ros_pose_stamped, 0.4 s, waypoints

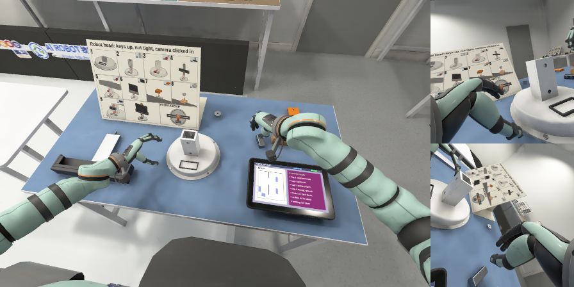R 513 -53 140, 24 7 -97, 74 63 23, 17, tips 13 24 105, 18 54 106, 3 54 106. L 442 278 56, 35 -61 -71, -91 -6 -40, 69, tips 13 2 104, 18 -80 105, 3 -80 105. Base. Camera 124 13 632, 55 10 -83, 16 -99 -2
right_pose: {position: {x: 0.5128, y: -0.0529, z: 0.1398}, orientation: {x: 0.421, y: 0.898, z: 0.085, w: 0.096}}
right_gripper: {position: 0.0172}
right_thumb: {thumb_x: 0.0128, thumb_y: 0.0244, thumb_z: 0.1048}
right_index: {index_x: 0.0178, index_y: 0.0541, index_z: 0.1056}
right_middle: {middle_x: 0.0033, middle_y: 0.0543, middle_z: 0.1057}
left_pose: {position: {x: 0.4422, y: 0.2776, z: 0.0559}, orientation: {x: 0.626, y: -0.679, z: 0.374, w: 0.084}}
left_gripper: {position: 0.0686}
left_thumb: {thumb_x: 0.0127, thumb_y: 0.0015, thumb_z: 0.1043}
left_index: {index_x: 0.0179, index_y: -0.0795, index_z: 0.1050}
left_middle: {middle_x: 0.0032, middle_y: -0.0798, middle_z: 0.1052}
base: {forward: 0.0000, left: 0.0000, turn_left: 0.000}

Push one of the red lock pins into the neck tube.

right_pose: {position: {x: 0.5663, y: -0.1356, z: 0.1298}, orientation: {x: 0.548, y: 0.824, z: 0.110, w: -0.093}}
right_gripper: {position: 0.0252}
right_thumb: {thumb_x: 0.0127, thumb_y: 0.0189, thumb_z: 0.1048}
right_index: {index_x: 0.0179, index_y: 0.0595, index_z: 0.1056}
right_middle: {middle_x: 0.0033, middle_y: 0.0598, middle_z: 0.1057}
left_pose: {position: {x: 0.4423, y: 0.2771, z: 0.0554}, orientation: {x: 0.626, y: -0.679, z: 0.374, w: 0.084}}
left_gripper: {position: 0.0684}
left_thumb: {thumb_x: 0.0129, thumb_y: 0.0015, thumb_z: 0.1043}
left_index: {index_x: 0.0178, index_y: -0.0787, index_z: 0.1050}
left_middle: {middle_x: 0.0033, middle_y: -0.0785, middle_z: 0.1052}
base: {forward: -0.0001, left: 0.0002, turn_left: 0.001}
